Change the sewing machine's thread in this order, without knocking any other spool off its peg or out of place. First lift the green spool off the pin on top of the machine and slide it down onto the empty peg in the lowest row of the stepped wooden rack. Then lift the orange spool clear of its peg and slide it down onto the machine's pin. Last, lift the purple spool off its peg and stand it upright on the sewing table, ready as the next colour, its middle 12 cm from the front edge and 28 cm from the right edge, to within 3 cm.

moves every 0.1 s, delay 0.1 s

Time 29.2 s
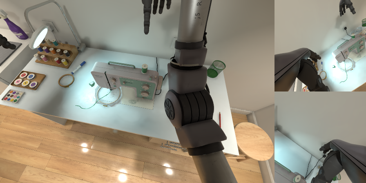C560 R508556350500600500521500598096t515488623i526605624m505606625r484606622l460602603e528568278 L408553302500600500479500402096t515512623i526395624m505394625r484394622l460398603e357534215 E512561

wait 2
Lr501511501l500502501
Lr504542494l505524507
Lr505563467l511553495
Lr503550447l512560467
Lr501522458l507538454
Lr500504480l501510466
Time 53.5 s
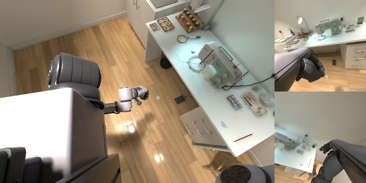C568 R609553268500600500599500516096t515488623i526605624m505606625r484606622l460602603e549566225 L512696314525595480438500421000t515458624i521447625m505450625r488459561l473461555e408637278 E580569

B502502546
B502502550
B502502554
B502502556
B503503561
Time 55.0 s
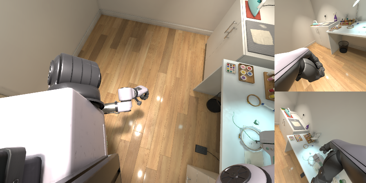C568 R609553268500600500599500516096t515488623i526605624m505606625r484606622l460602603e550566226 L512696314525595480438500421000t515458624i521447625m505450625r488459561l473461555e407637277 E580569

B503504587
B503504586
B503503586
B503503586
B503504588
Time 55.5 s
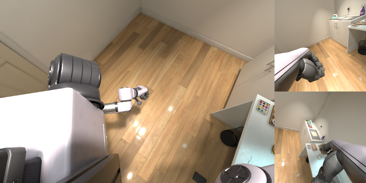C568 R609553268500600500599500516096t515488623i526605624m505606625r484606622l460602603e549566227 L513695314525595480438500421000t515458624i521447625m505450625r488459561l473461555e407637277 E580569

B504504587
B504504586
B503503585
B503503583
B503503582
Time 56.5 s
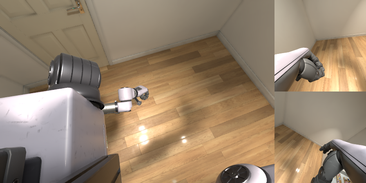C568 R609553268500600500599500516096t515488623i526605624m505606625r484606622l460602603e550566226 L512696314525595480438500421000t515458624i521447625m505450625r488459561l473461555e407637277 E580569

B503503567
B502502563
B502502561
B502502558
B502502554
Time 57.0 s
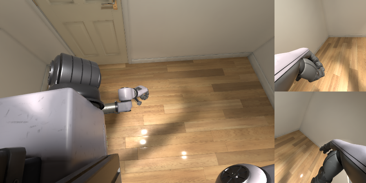C568 R609553268500600500599500516096t515488623i526605624m505606625r484606622l460602603e549566223 L512696314525595480438500421000t515458624i521447625m505450625r488459561l473461555e409637279 E580569

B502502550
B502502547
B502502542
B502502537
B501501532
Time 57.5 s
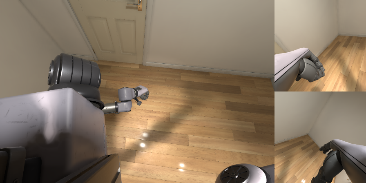C568 R609554268500600500599500516096t515488623i526605624m505606625r484606622l460602603e549566223 L512696314525595480438500421000t515458624i521447625m505450625r488459561l473461555e409637279 E580569

B501501528
B501501524
B501501518
B501500514
B500500510
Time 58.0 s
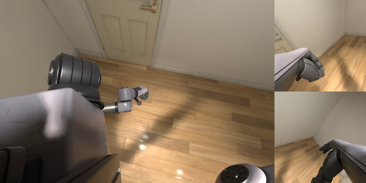C568 R609554268500600500599500516096t515488623i526605624m505606625r484606622l460602603e549566224 L512696314525595480438500421000t515458624i521447625m505450625r488459561l473461555e409637278 E580569

hold
hold
hold
hold
hold
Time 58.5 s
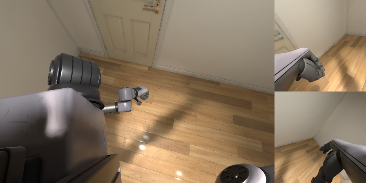C568 R609554268500600500599500516096t515488623i526605624m505606625r484606622l460602603e549566223 L512696314525595480438500421000t515458624i521447625m505450625r488459561l473461555e409637278 E580569

B500500501
B500500506
B500500514
B500500523
B500500531
B500500540
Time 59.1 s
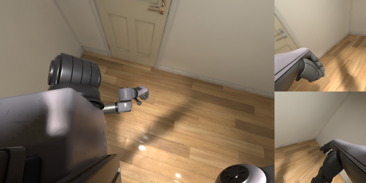C568 R609554268500600500599500516096t515488623i526605624m505606625r484606622l460602603e549566223 L512696314525595480438500421000t515458624i521447625m505450625r488459561l473461555e409637278 E580569

B500500547
B500500555
B500500561
B500500566
B500500570
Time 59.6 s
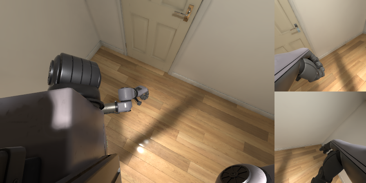C568 R609553268500600500599500516096t515488623i526605624m505606625r484606622l460602603e549566223 L512696314525595480438500421000t515458624i521447625m505450625r488459561l473461555e409637279 E580569

B500500575
B500500579
B500500581
B500500582
B500500581
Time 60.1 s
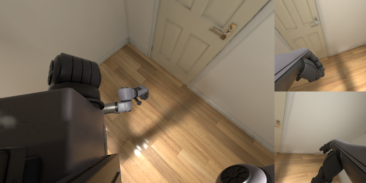C568 R609553268500600500599500516096t515488623i526605624m505606625r484606622l460602603e549566223 L512696314525595480438500421000t515458624i521447625m505450625r488459561l473461555e409637279 E580569

B500500582
B500500579
B500500578
B500500572
B500500566
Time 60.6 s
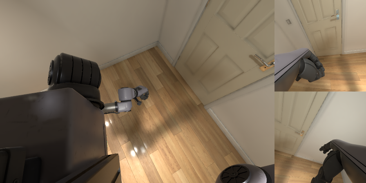C568 R609553268500600500599500516096t515488623i526605624m505606625r484606622l460602603e549566223 L512696314525595480438500421000t515458624i521447625m505450625r488459561l473461555e409637279 E580569

B500500563
B500500557
B500500550
B500500541
B500500534
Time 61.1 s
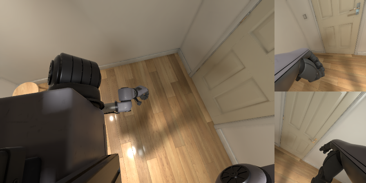C568 R609553268500600500599500516096t515488623i526605624m505606625r484606622l460602603e549566222 L512696314525595480438500421000t515458624i521447625m505450625r488459561l473461555e409637279 E580569

B500500526
B500500517
B500500508
hold
hold
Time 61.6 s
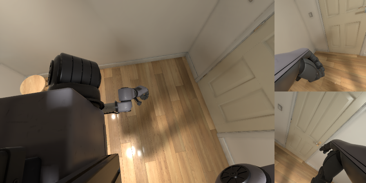C568 R609554268500600500599500516096t515488623i526605624m505606625r484606622l460602603e549566223 L512696314525595480438500421000t515458624i521447625m505450625r488459561l473461555e409637278 E580569

hold
B500500498
B501501495
B502501490
B502501486
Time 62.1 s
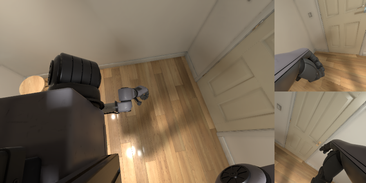C568 R609554268500600500599500516096t515488623i526605624m505606625r484606622l460602603e549566223 L512696314525595480438500421000t515458624i521447625m505450625r488459561l473461555e409637278 E580569

B502501482
B503502478
B504503474
B505503471
B505503467
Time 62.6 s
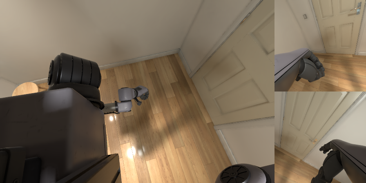C568 R609554268500600500599500516096t515488623i526605624m505606625r484606622l460602603e549567223 L512696314525595480438500421000t515458624i521447625m505450625r488459561l473461555e409637278 E580569

B505503464
B506503459
B507503456
B507504452
B507505450
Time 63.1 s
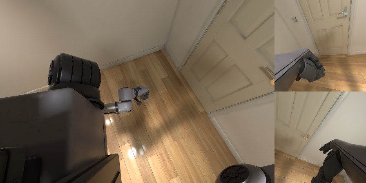C568 R609553268500600500599500516096t515488623i526605624m505606625r484606622l460602603e549567223 L513696314525595480438500421000t515458624i521447625m505450625r488459561l473461555e409637278 E580569

B508505446
B509505444
B509505442
B510505437
B510505435
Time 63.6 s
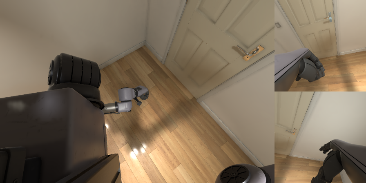C568 R608554268500600500599500516096t515488623i526605624m505606625r484606622l460602603e549567223 L512696314524595481438500421000t515458624i521447625m505450625r488459561l473461555e409637278 E580569

B510505432
B511506429
B511506428
B511506425
B512506423
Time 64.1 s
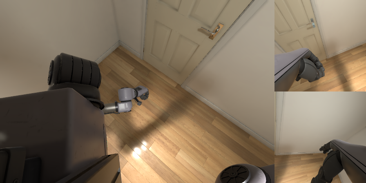C568 R609554268500600500599500516096t515488623i526605624m505606625r484606622l460602603e549567223 L512696314524595481438500421000t515458624i521447625m505450625r488459561l473461555e409637278 E580569

B512506421
B512506421
B512507419
B512507418
B513507417
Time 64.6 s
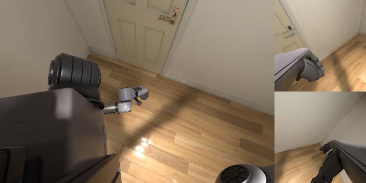C568 R609554268500600500599500516096t515488623i526605624m505606625r484606622l460602603e549567223 L512696314524595481438500421000t515458624i521447625m505450625r488459561l473461555e409637278 E580569

B513506416
B513506415
B513507414
B513507413
B513507413
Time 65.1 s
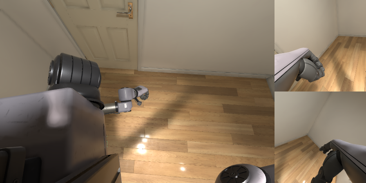C568 R608554268500600500599500516096t515488623i526605624m505606625r484606622l460602603e549567226 L512696314524595481438500421000t515458624i521447625m505450625r488459561l473461555e407637276 E580569

B514507411
B514507412
B514507413
B513507414
B513507415
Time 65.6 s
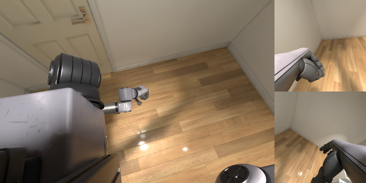C568 R609553268500600500599500516096t515488623i526605624m505606625r484606622l460602603e549567223 L513696314524595481438500421000t515458624i521447625m505450625r488459561l473461555e409637278 E580569

B513507412
B513506416
B512506417
B512507418
B513507417
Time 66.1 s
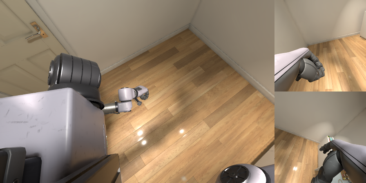C568 R609554268500600500599500516096t515488623i526605624m505606625r484606622l460602603e549567226 L512696314524595481438500421000t515458624i521447625m505450625r488459561l473461555e407637276 E580569

B513507419
B512506421
B511506424
B511506428
B511506427
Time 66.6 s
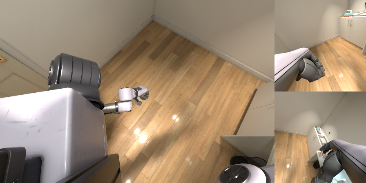C568 R608554268500600500599500516096t515488623i526605624m505606625r484606622l460602603e549567223 L512696314524595481438500421000t515458624i521447625m505450625r488459561l473461555e409637278 E580569

B511506429
B510505432
B510505436
B510505437
B509505441
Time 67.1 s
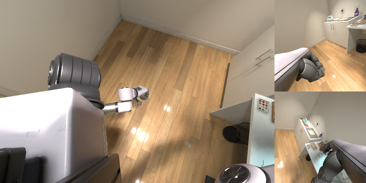C568 R609553268500600500599500516096t515488623i526605624m505606625r484606622l460602603e549567223 L512696314524595481438500421000t515458624i521447625m505450625r488459561l473461555e409637278 E580569

B508505445
B508505447
B507504450
B507504453
B506503457
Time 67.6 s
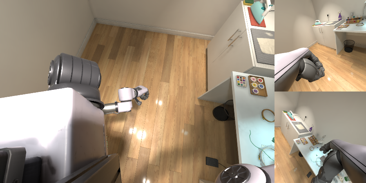C568 R609554268500600500599500516096t515488623i526605624m505606625r484606622l460602603e549567225 L512696314524595480438500421000t515458624i521447625m505450625r488459561l473461555e408637277 E580569

B506503461
B506503464
B505503468
B504503471
B503502475
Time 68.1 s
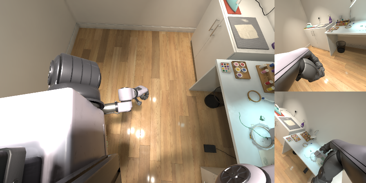C568 R609553268500600500599500516096t515488623i526605624m505606625r484606622l460602603e549567223 L512696314524595480438500421000t515458624i521447625m505450625r488459561l473461555e409637278 E580569

B503502479
B503502483
B502501486
B501501490
B501500495
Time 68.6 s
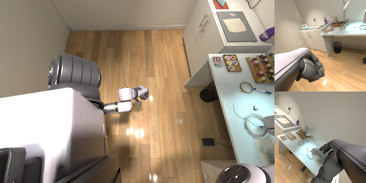C568 R609553268500600500599500516096t515488623i526605624m505606625r484606622l460602603e549566223 L512696314525595480438500421000t515458624i521447625m505450625r488459561l473461555e409637278 E580569

hold
hold
hold
hold
hold
hold
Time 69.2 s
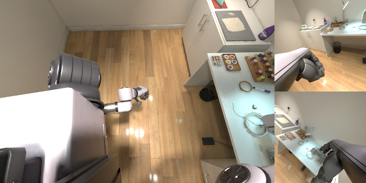C568 R609553268500600500599500516096t515488623i526605624m505606625r484606622l460602603e549566223 L512696314525595480438500421000t515458624i521447625m505450625r488459561l473461555e409637278 E580569

B503499498
B508497495
B513494492
B517492489
B522489486
B526488484
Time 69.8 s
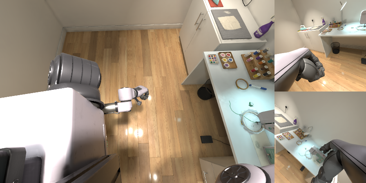C568 R609554268500600500599500516096t515488623i526605624m505606625r484606622l460602603e551566223 L512696314525595480438500421000t515458624i521447625m505450625r488459561l473461555e410637278 E580569

B531485481
B535483477
B539481474
B543480472
B545479471
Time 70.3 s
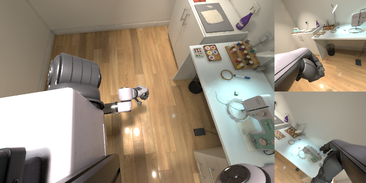C568 R609554268500600500599500516096t515488623i526605624m505606625r484606622l460602603e549567223 L512696314525595480438500421000t515458624i521447625m505450625r488459561l473461555e409637278 E580569

B548477469
B553474466
B555473465
B557472463
B560470461
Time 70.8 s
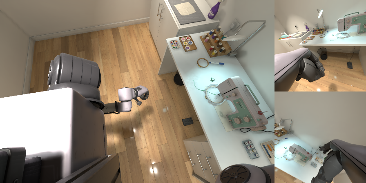C568 R608554268500600500599500516096t515488623i526605624m505606625r484606622l460602603e549567223 L512696314525595480438500421000t515458624i521447625m505450625r488459561l473461555e409637278 E580569

B561470461
B563469460
B564468459
B566467457
B566468457
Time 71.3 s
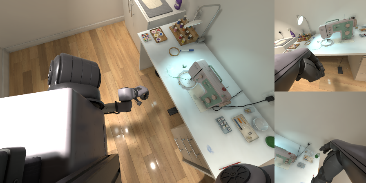C568 R609553268500600500599500516096t515488623i526605624m505606625r484606622l460602603e553567221 L513696314525595480438500421000t515458624i521447625m505450625r488459561l473461555e413637278 E580569

B566467457
B567466457
B566467457
B565468458
B566468458
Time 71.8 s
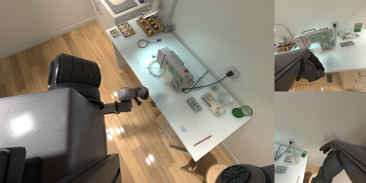C568 R608554268500600500599500516096t515488623i526605624m505606625r484606622l460602603e553567221 L512696314524595481438500421000t515458624i521447625m505450625r488459561l473461555e414637278 E580569

B563469459
B562469459
B560470461
B557472463
B556473464
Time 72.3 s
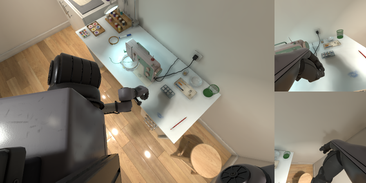C568 R608554268500600500599500516096t515488623i526605624m505606625r484606622l460602603e553567221 L512696314524595480438500421000t515458624i521447625m505450625r488459561l473461555e413637278 E580569

B553474466
B549476469
B547478470
B543480472
B539481475
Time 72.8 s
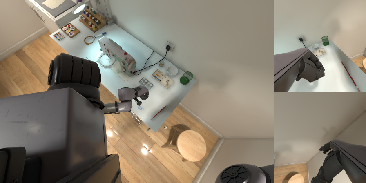C568 R609553268500600500599500516096t515488623i526605624m505606625r484606622l460602603e549567223 L513696314525595480438500421000t515458624i521447625m505450625r488459561l473461555e409637278 E580569

B535483478
B531485480
B527487482
B522490486
B518492489
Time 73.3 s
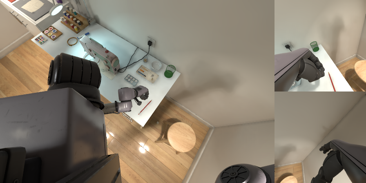C568 R609553268500600500599500516096t515488623i526605624m505606625r484606622l460602603e550567223 L513696314525595480438500421000t515458624i521447625m505450625r488459561l473461555e410637278 E580569

B514494491
B509496494
hold
hold
hold
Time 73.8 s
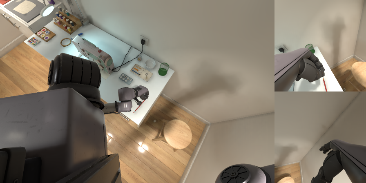C568 R609553268500600500599500516096t515488623i526605624m505606625r484606622l460602603e549566223 L512696314525595480438500421000t515458624i521447625m505450625r488459561l473461555e409637278 E580569

hold
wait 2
Rr500495501
Rr502472499l503485506
Rr505441477l510454501
Rr504442451l513438476
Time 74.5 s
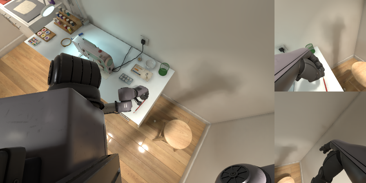C568 R609553268500600500599500516096t515488623i526605624m505606625r486587622l462593607e549566223 L512696314525595480438500421000t515458624i521447625m505450625r488459561l473461555e409637278 E580569

Rr502468452l509455453
Rr500493469
hold
Rr500500495l500500495
Rl500501496
